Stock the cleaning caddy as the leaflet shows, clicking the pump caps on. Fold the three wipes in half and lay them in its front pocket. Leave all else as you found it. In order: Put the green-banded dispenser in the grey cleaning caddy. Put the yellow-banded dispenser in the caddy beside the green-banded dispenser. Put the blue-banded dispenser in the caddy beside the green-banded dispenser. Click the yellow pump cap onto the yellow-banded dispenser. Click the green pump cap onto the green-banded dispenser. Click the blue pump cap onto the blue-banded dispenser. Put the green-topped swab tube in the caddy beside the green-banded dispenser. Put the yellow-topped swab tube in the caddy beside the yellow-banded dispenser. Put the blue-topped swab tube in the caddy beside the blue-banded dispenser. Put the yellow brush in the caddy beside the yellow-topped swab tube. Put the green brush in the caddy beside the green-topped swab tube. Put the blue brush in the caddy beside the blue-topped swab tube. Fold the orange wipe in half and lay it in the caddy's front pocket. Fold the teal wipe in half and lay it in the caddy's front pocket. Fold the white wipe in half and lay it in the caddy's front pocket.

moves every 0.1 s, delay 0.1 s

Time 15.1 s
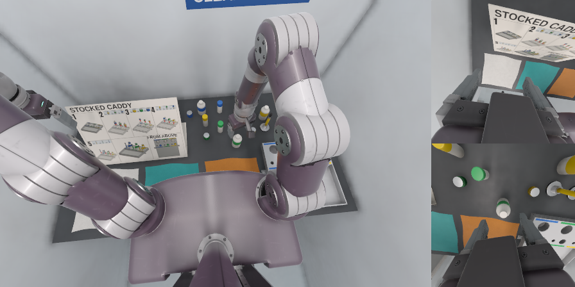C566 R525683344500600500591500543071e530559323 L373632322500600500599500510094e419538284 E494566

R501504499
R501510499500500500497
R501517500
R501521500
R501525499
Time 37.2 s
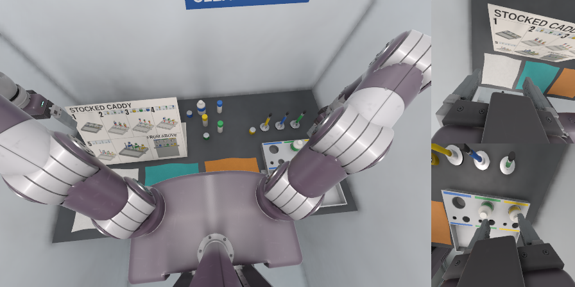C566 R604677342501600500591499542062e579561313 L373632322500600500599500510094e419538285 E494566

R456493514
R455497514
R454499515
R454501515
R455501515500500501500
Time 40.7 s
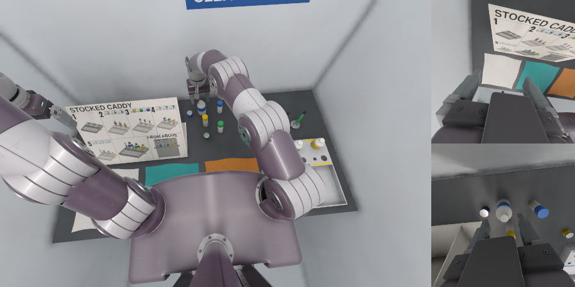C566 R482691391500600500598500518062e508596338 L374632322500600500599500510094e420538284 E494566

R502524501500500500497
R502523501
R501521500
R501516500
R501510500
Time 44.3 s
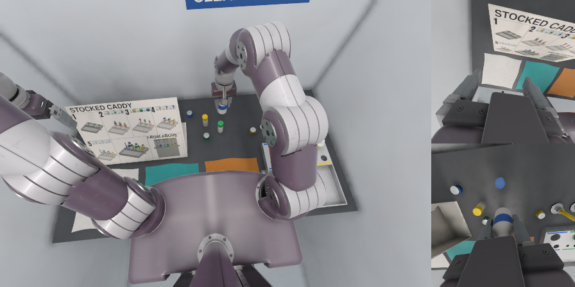C566 R510677374499600500598501518041e524567329 L374632322500600500599500510094e420538284 E494566

R539500473
R540500473
R540500473
R539500473500500499500
R539500474
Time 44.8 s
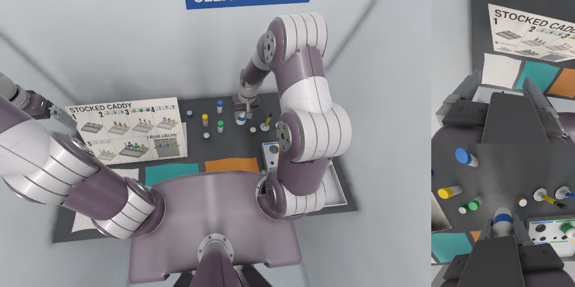C566 R530678359499600500598501518041e535560324 L373632322500600500599500510094e419538284 E494566

R540500474
R540500473
R539500473
R538501474
R534504477499497499500
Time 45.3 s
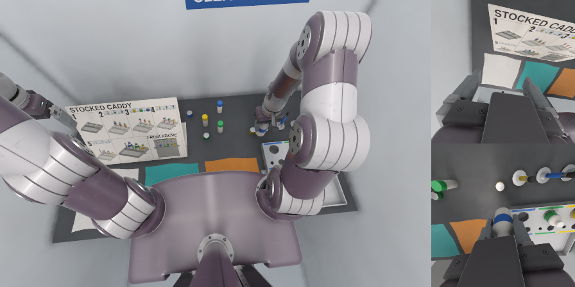C566 R551678345499600500598500518041e548556318 L373632322500600500599500510094e419538284 E494566

R530508479500492499500
R525512483500488499500
R520514485500486499500
R516517488500487499500
R512519492500490500500
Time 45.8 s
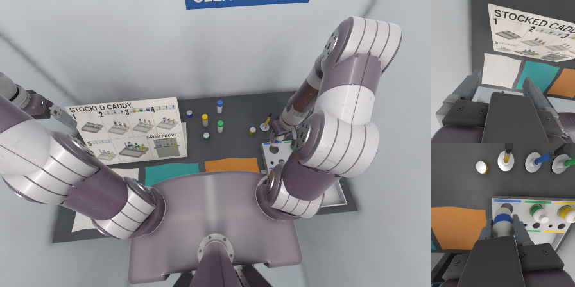C566 R566683335500600500594500534041e559558317 L373632322500600500599500510094e419538285 E494566

R506518495500495500500
R503515498
R501508498
R500502499
hold
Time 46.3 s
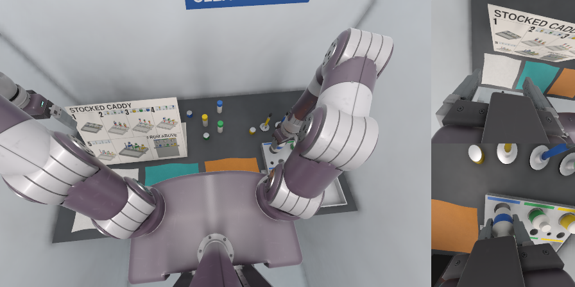C566 R569692333500600500591500542041e564566321 L373632322500600500599500510094e419538284 E494566

hold
hold
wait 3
R500500499
hold
hold
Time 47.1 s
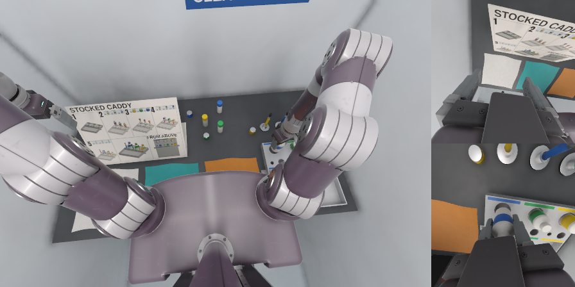C566 R569692333500600500591500542041e564566321 L373632322500600500599500510094e419538284 E494566

hold
R500500499
R500502500
R499504500
R500504499
R501504499
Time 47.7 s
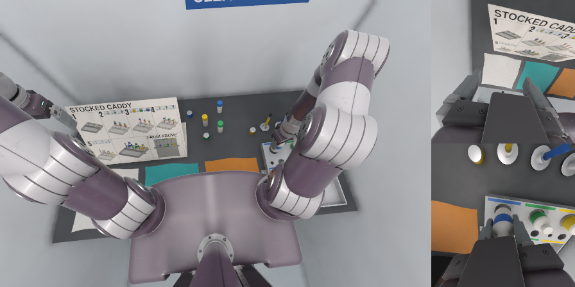C566 R568693333500600500591500542041e564567322 L373632322500600500599500510094e419538284 E494566

R501504499
R500504499
R500504499
R500504499
R500505499
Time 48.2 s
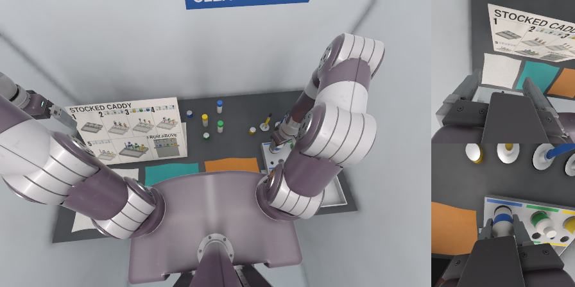C566 R568696333500600500591500542041e564570323 L373632322500600500599500510094e419538284 E494566

R500505499e503505507 Le500500500
R500504499e503505507
R501504499e502505504
R501504499e501505504
R500504499e501505505
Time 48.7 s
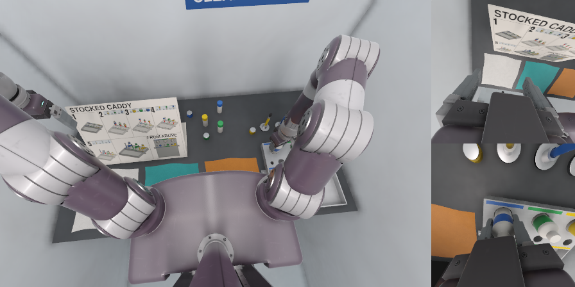C566 R568699333500600500591500542041e565572326 L373632322500600500599500510094e419538284 E494566

R500504499e502505506 Le499500501
R500505499
R501504499
R501504499
R500504499
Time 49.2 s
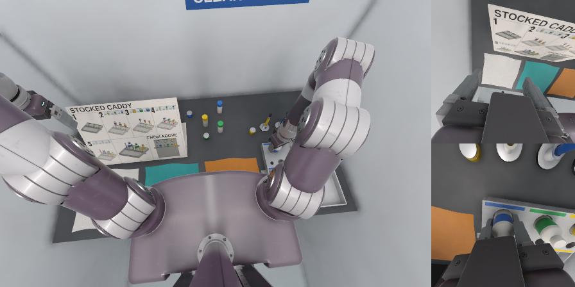C566 R568703333500600500591500542041e566575328 L373633322500600500599500510094e419539284 E494566

R500505499
R500505499
R500503499
R500499499
R501499499
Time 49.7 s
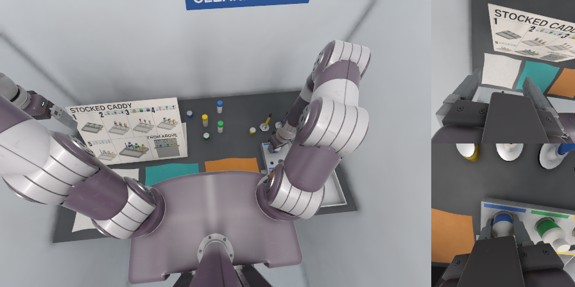C566 R569705333501600500591499542041e566578330 L373633322500600500599500510094e419539285 E494566

hold
hold
hold
hold
R500500499500500500521
